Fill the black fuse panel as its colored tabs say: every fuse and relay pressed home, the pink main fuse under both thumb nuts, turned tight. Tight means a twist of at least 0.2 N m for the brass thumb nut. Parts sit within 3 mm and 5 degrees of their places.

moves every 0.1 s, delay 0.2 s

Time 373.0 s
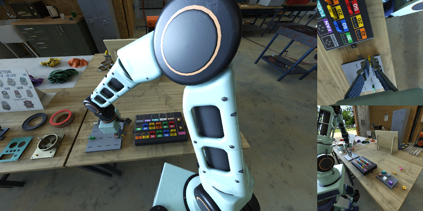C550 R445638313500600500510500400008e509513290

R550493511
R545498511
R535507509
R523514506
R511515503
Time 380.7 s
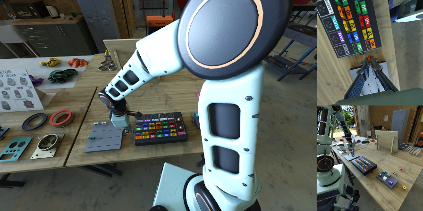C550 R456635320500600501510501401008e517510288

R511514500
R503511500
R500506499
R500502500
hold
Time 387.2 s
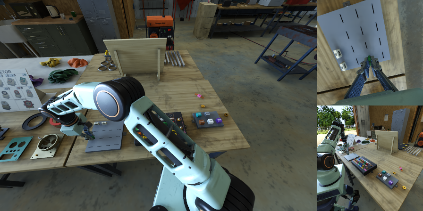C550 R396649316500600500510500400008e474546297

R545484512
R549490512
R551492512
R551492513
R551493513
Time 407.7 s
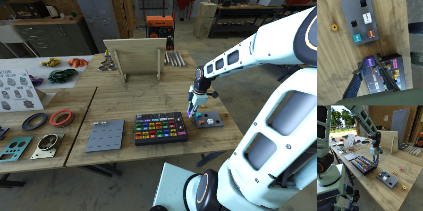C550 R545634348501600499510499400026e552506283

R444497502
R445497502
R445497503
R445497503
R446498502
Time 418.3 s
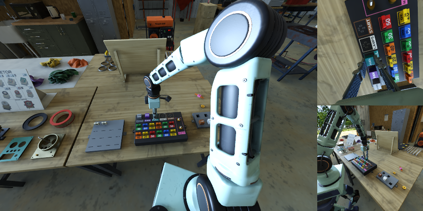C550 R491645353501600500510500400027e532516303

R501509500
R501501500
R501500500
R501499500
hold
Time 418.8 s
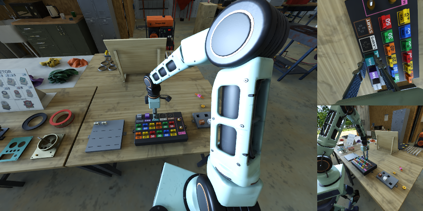C550 R491644352501600499510499400026e533516302

hold
R501499500500500500514
hold
hold
R499500500
R499496500
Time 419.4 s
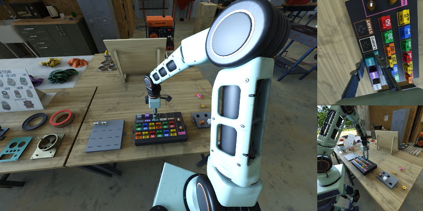C550 R491644352501600499510499400041e533516302

R500487500
R510481499
R528481498
R543487497
R550495496
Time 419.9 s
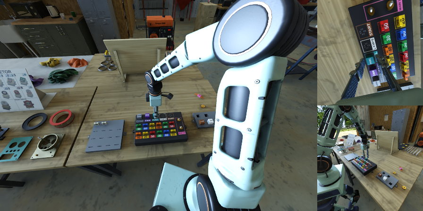C550 R495638352501600500510500400041e534514299

R552501496
R553503496
R554503496
R553503496
R553503496
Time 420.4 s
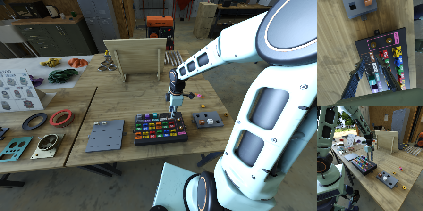C550 R522637350500600499510499400041e545508290

R553503496
R552502496
R554502496
R553503496
R553503496
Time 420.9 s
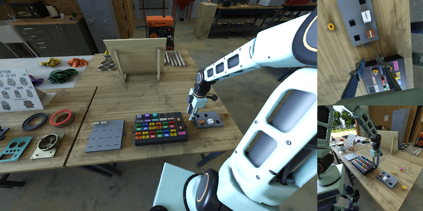C550 R551638347500600499510499400041e555508285

R552505496
R551509496
R542517497
R528525498
R513525499
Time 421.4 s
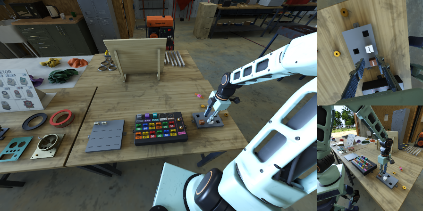C550 R579642345499600499510499400041e566510283

R504519499
R500511500
hold
R500501500
R500500500
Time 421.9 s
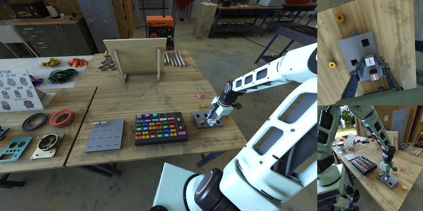C550 R585652345500600499510499400041e573516288

hold
hold
R500500500500500500460
hold
hold
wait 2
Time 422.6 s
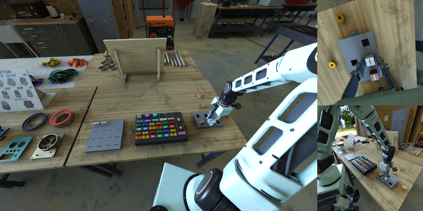C550 R585652345500600499510499400032e573516289

hold
hold
hold
R500496500
R500487500
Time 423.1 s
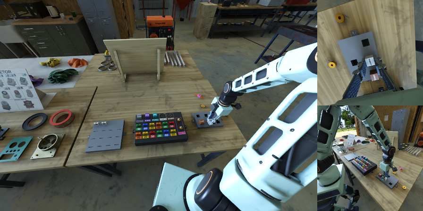C550 R585652345500600499510499400026e573516289

R492477501
R479470502
R465473504
R454481505
R449488505
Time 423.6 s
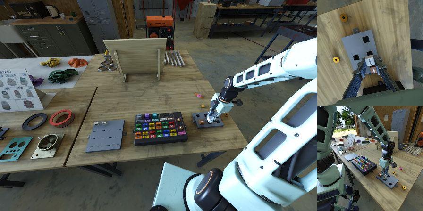C550 R580643345500600500510500400026e568511284

R447492506
R447493506
R448494505
R448494505
R448494506
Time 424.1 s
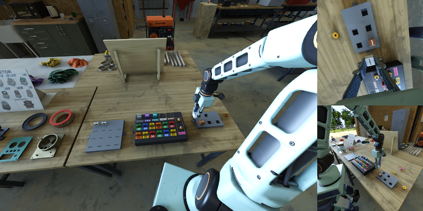C550 R554636348501600499510499400026e556507283

R448493506
R448493506
R448495506
R449499506
R456507505
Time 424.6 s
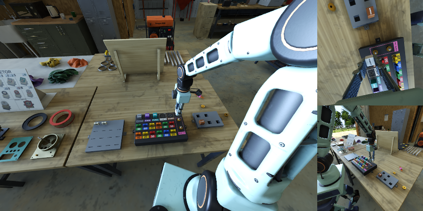C550 R525632351501600499510499400026e547507287

R468517503
R482520502
R493517501
R499510500
R500505500
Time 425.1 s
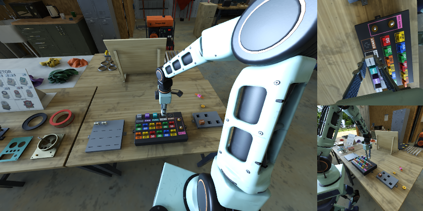C550 R505638353501600499510499401026e540512296

R500501500
hold
hold
hold
R500502500
R500504500
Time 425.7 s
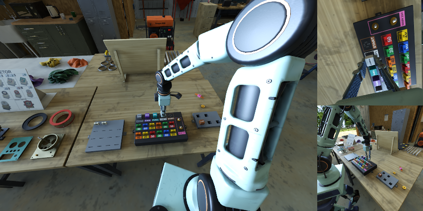C550 R504640353500600499510499400026e540513298

R500508500
R500511500
R500511500
R500512500
R500515500
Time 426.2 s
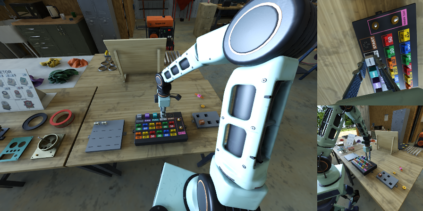C550 R504643354501600500510500401026e539514300

R500517500
R500516500
hold
R500509500
R500501500
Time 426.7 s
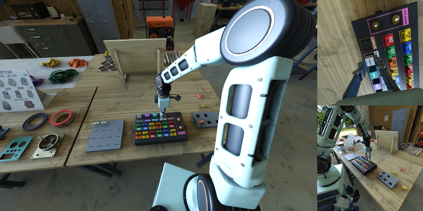C550 R504645354501600500510500400026e539515302

R500500500
hold
R500499500
hold
hold
hold
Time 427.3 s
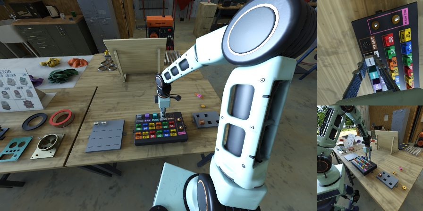C550 R504644353501600500510500400026e539514300

R500499500500500500514
hold
hold
hold
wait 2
R500496500
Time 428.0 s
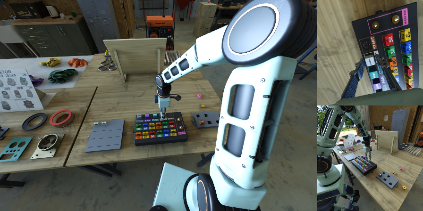C550 R504644353501600500510500400041e539514300

R501488500
R509481499
R522476497
R535481495
R545493492
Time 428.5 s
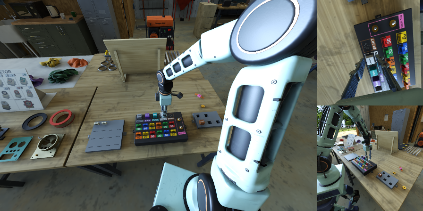C550 R506639353501600500510500400041e540512297

R549504492
R551508493
R550509493
R550508492
R550508492
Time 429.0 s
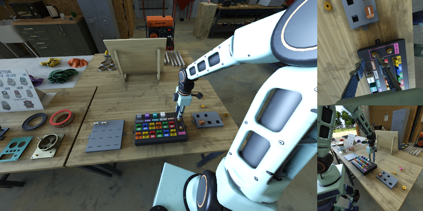C550 R529636350500600500510500400041e549508287

R551508492
R550509493
R549511493
R541515494
R527521496
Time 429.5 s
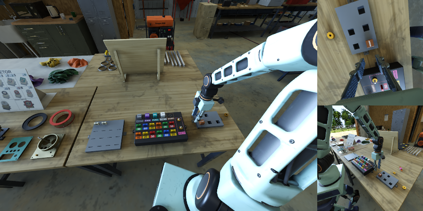C550 R559641345500600499510500400041e559508284

R514522498
R505517499
R500509500
R499505500
hold
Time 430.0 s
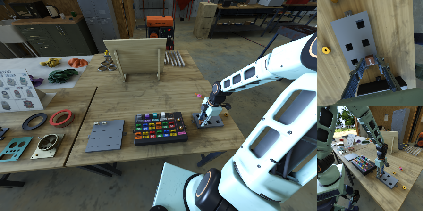C550 R570651343500600499510499401041e566513288

hold
hold
R500500500
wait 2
R500500500500501500460
hold
R500500500500500500500
hold
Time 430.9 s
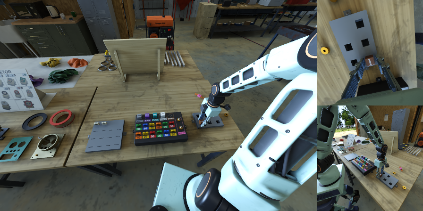C550 R570652343500600499509499400038e566513289

hold
hold
hold
hold
R500496500
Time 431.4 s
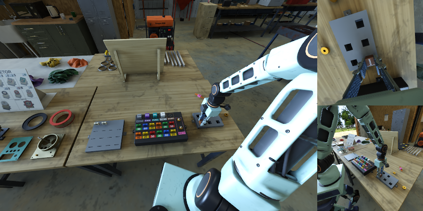C550 R570652343500600499509499400027e566513289

R500488500
R493479502
R480474504
R466475507
R457482509
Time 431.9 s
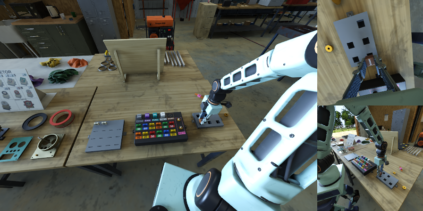C550 R568647343500600500509500400026e564511286

R453487511
R452488510
R453488510
R452488511
R453491510
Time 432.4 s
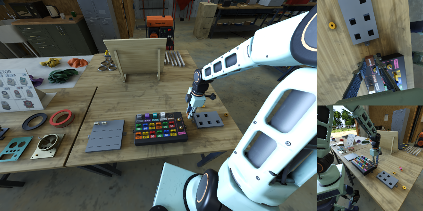C550 R543636349501600499509499400026e554507285

R453494510
R459503508
R472515506
R485519504
R494516501
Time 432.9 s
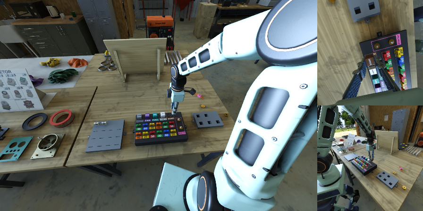C550 R520634354501600499509499400026e546509290

R499510500
hold
R500501500
hold
hold
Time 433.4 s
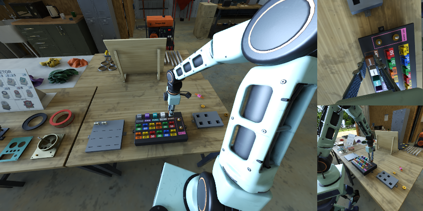C550 R517640355500600499509499400026e545512296

R501500500
hold
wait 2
R500502500
R500504500
R500507499500499500500
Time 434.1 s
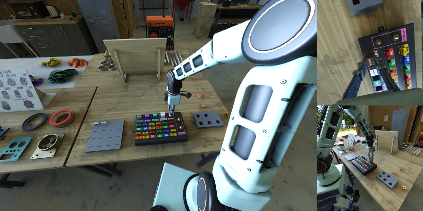C550 R517640355501600500509499400026e545512296

R500510499
R501511500
R501512500
R501515500
R501517500
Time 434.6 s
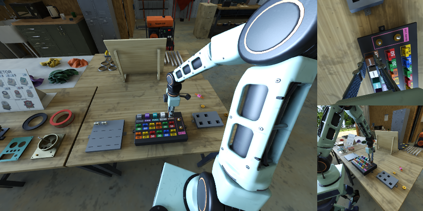C550 R517643355500600500510500401026e545513298

R501516500
hold
R501508500
R501501500
R501499500
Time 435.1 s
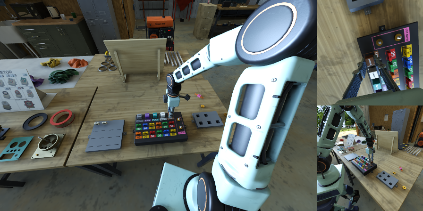C550 R517645355500600500510500401026e545514300

hold
hold
R500500500
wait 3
R500500500500500500514
hold
hold
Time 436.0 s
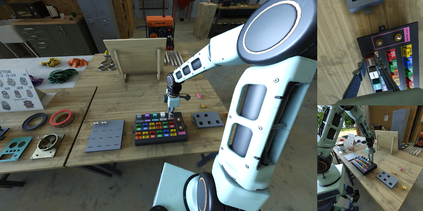C550 R517644354500600500510500401026e545513298

hold
R500496500
R501486500500501500500
R506476505500503500500
R517471515500507500500
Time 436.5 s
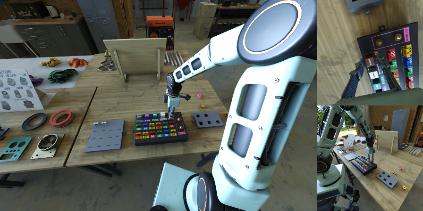C550 R517644354500600500510500401041e545513298

R528476524500511500500
R537488532500513500500
R541501536500514500500
R542509537500514500500
R543511537500514500500
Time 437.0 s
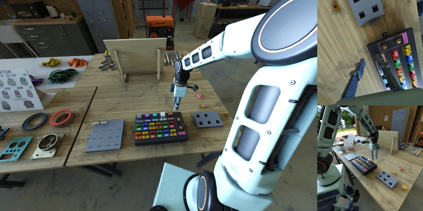C550 R528632364500600500495500400041e549512295

R542511536500514499500
R542511536501514499500
R541511536501513500500
R543511536501514500500
R542511537501514499500
